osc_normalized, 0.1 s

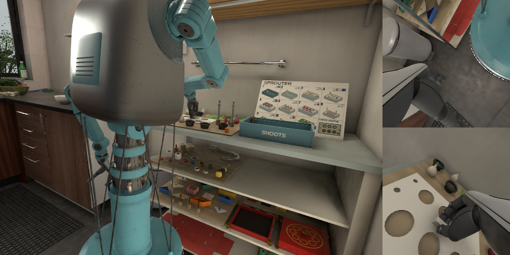R 529 104 790, 0 0 -100, 99 14 0, 6, tips 16 36 124, 24 57 125, 7 57 125. L 28 340 444, -54 17 -83, -84 -1 54, 96, tips 15 12 123, 21 -106 124, 4 -106 125. Base. Camera -438 -659 1007, 76 61 -23, 63 -78 4

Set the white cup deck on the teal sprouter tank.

[-0.001, -0.001, 0.012, 0.000, 0.000, 0.000, 1.00, 0.000, 0.000, 0.000, 0.000, 0.000, 0.000, 0.000, 0.000, 0.000, 0.000, 0.000, 0.000, 0.000, 0.000, 0.000, -1.00, 0.000, 0.000, 0.000, 0.000, 0.000, 0.000, 0.000, 0.000, 0.000, 0.000, 0.000, 0.000]
